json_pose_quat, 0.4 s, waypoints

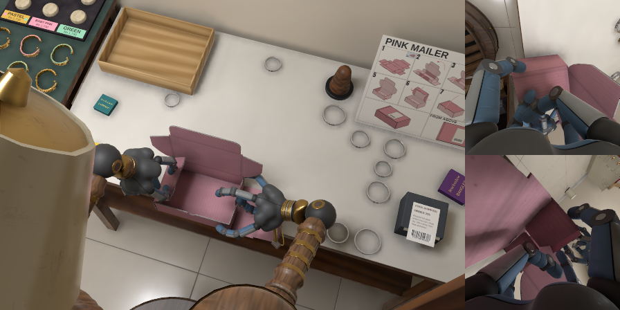R 522 -75 848, 1 90 -44, 1 44 90, 6, tips 0 35 121, 79 -2 179, 0 60 179, -88 1 178. L 511 131 918, 30 -24 -92, 70 72 4, 0, tips 0 -35 122, 58 0 179, 1 -34 177, -35 0 179. Base. Camera 54 -245 2301, 39 13 -91, 30 -95 -1
{"right": {"position": [0.522, -0.075, 0.848], "rotation": [0.001, 0.005, 0.848, 0.530], "gripper": 0.006, "thumb": [0.000, 0.035, 0.121], "index": [0.079, -0.002, 0.179], "middle": [0.000, 0.060, 0.179], "ring": [-0.088, 0.001, 0.178]}, "left": {"position": [0.511, 0.131, 0.918], "rotation": [0.189, 0.373, 0.907, -0.057], "gripper": 0.000, "thumb": [0.000, -0.035, 0.122], "index": [0.058, 0.000, 0.179], "middle": [0.001, -0.034, 0.177], "ring": [-0.035, 0.000, 0.179]}, "base": [0.000, 0.000, 0.000]}

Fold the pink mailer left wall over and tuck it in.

{"right": {"position": [0.522, -0.074, 0.847], "rotation": [0.004, 0.004, 0.848, 0.530], "thumb": [0.000, 0.034, 0.122], "index": [0.071, -0.004, 0.179], "ring": [-0.081, 0.001, 0.179]}, "left": {"position": [0.518, 0.115, 0.879], "rotation": [0.098, 0.372, 0.908, -0.164], "thumb": [0.000, -0.034, 0.121], "middle": [-0.002, -0.038, 0.181]}}
